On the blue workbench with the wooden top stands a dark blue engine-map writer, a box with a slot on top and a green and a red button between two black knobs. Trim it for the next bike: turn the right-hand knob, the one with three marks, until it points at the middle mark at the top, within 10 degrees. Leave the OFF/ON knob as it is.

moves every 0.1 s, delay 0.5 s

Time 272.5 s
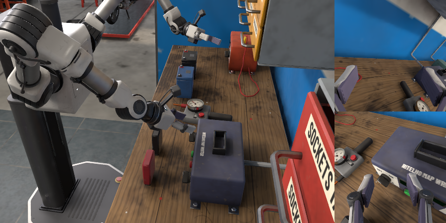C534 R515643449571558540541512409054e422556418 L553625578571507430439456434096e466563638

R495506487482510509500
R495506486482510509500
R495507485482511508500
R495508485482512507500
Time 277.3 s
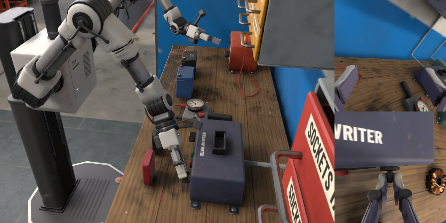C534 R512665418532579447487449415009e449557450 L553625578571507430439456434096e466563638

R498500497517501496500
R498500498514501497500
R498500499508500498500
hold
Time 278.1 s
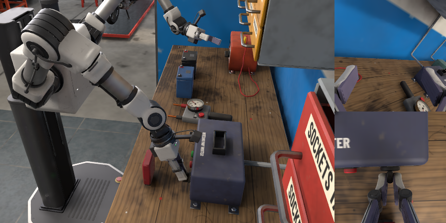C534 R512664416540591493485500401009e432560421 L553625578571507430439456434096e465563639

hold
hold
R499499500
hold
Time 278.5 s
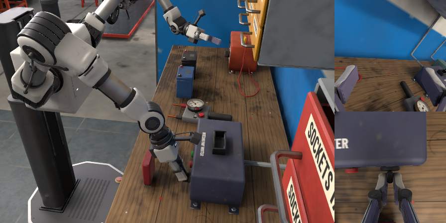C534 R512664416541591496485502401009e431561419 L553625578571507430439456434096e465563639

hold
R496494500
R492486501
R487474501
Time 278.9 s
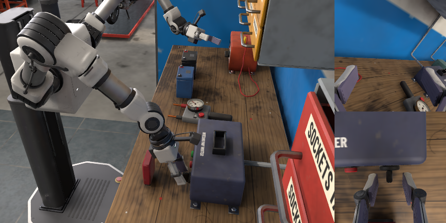C534 R511665416540591496485502401040e431561419 L553625578571507430439456434096e466563638

R482464502
R481461502
R483465502
R488476501
R494488500
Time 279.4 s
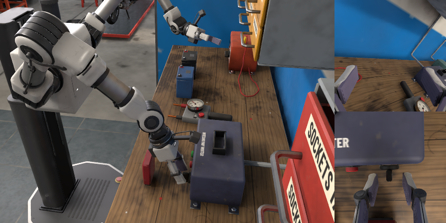C534 R511663416541591496485503401040e429560419 L553625578571507430439456434096e466563639

hold
hold
hold
hold
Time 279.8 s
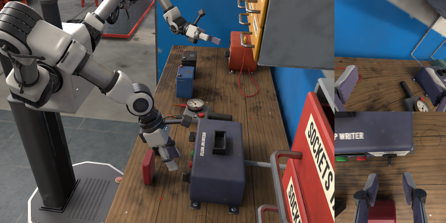C534 R504649416541591496485502401040e417555418 L553625578571507430439456434096e466563639

hold
R499498501
R499498502
hold
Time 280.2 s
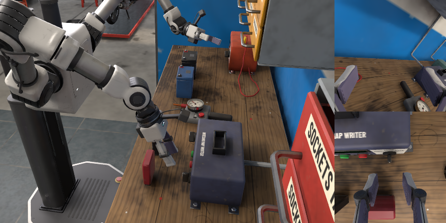C534 R503646416540591496485502401040e415554418 L553625578571507430439456434096e466563638

R498499501
hold
hold
hold
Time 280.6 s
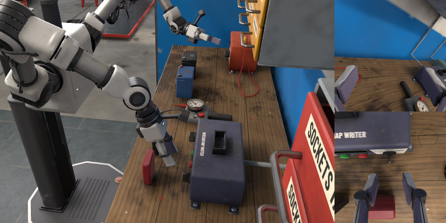C534 R503646416540591496485502401040e415554418 L553625578571507430439456434096e466563638

hold
hold
hold
hold
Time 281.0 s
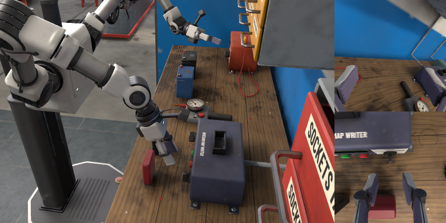C534 R503646417540591496485502401040e415553418 L553625578571507430439456434096e466563638

hold
hold
hold
hold
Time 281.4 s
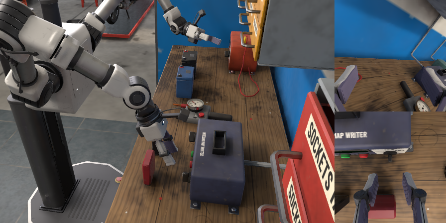C534 R503646417540591496485502401040e415553418 L553625578571507430439456434096e466563638

hold
hold
hold
hold
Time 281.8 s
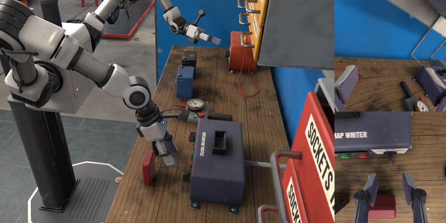C534 R503646417540591496485502401040e415553418 L553625578571507430439456434096e466563638

done
